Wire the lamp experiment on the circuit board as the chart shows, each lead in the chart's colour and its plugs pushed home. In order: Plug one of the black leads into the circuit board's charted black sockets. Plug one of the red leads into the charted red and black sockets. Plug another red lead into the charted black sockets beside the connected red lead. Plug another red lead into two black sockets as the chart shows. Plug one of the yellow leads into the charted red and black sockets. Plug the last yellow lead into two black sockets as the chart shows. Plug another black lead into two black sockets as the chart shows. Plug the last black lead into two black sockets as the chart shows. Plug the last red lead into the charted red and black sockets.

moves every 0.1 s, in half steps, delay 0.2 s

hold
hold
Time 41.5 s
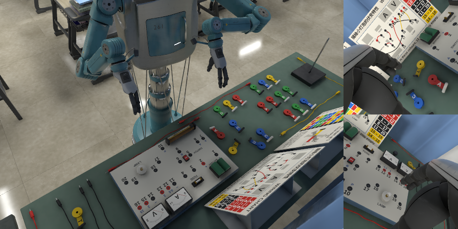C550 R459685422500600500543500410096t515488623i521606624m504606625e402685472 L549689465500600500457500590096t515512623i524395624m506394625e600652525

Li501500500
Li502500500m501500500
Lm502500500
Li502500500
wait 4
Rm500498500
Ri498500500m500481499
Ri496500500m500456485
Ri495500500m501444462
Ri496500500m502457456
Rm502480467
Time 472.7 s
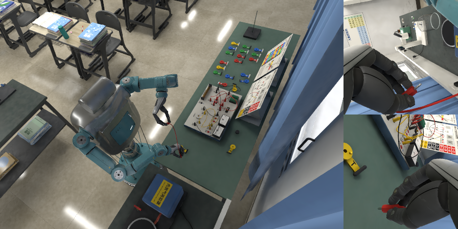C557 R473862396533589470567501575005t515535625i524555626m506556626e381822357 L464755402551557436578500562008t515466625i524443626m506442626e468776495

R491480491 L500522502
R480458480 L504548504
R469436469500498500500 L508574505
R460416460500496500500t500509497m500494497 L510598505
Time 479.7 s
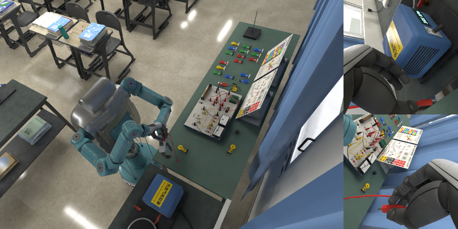C557 R459759381536589473560500580005t515535624i524554625m507556626e386763347 L458843392543589486532499595028t515475624i524432625m506432625e450829485

L530526485
L521516490
L511508495
hold
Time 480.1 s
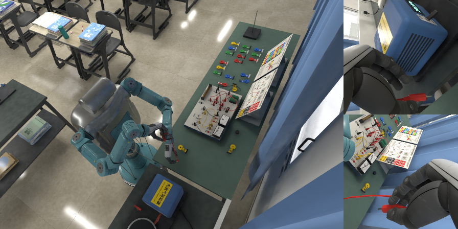C557 R459759381536589473560500580005t515535624i524554625m507556626e386763347 L465854388542589483536500593028t515475624i524432625m506432625e449830485

hold
L502508502m500501500
L504514502t500496500i500504500m500505500
L504516502
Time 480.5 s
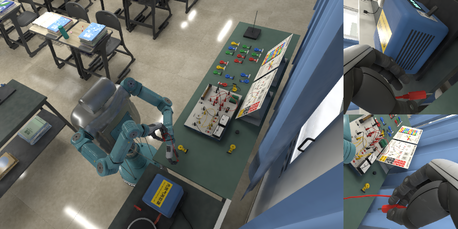C557 R459759381536589473560500580005t515535624i524554625m507556626e386763347 L467855387542589483536500593028t515475624i524432625m506432625e449830484

L504512500i500504500m500505500
Lt500497500i500504500m500505500
Lt500497500i500504500m500505500
Lt500497500i500504500m500505500
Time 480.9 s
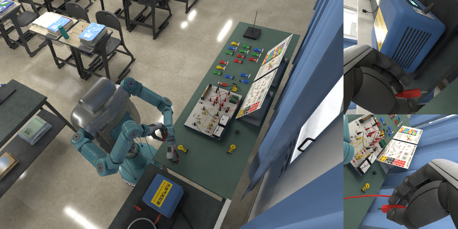C557 R459759381536589473560500580005t515535624i524554625m507556626e386763347 L468858387542589483536500593020t515471624i524436625m506437625e448831485

Lt500497500i500505500m500505500
Lt500497500i500505500m500505500
Lt500497500i500505500m500505500
Lt500499500i500505500m500503500
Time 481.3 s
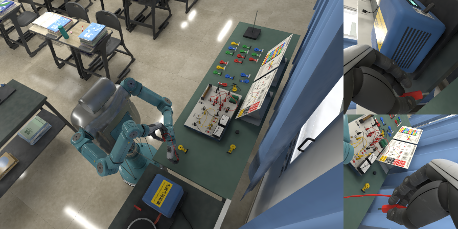C557 R459759381536589473560500580005t515535624i524554625m507556626e386763347 L467858387542589483536500593011t516468624i524441625m506443626e448831485

Lt500501500i500505500m500500499
Lt500499500i500502500m500502499
Lt500494499i499501499m500504498
Lt500490497i499501498m500506498
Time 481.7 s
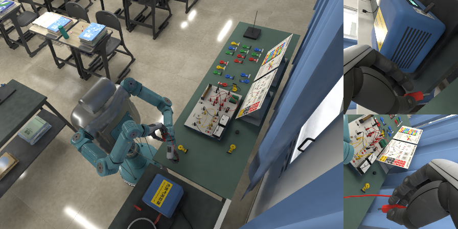C557 R459759381536589473560500580005t515535624i524554625m507556626e386763347 L467858387542589483536500593007t516468624i524447626m507445626e448831485

Lt500488496i499502498m499506497
Lt500494498i500501499m499503498
Lm500501500
Lt499506503i501497502m500498502
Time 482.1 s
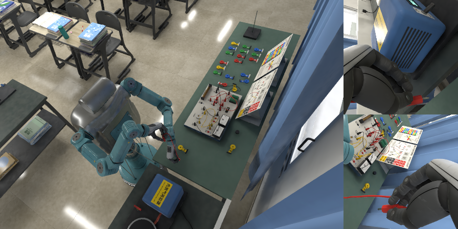C557 R459759381536589473560500580005t515535624i524554625m507556626e386763347 L467858387542589483536500593000t516460622i523449624m506450624e448831485

Lt499502502i501500502m501500502
Lt500500502i500501501m500500501
Lt500496500i500503500
Lt500495500
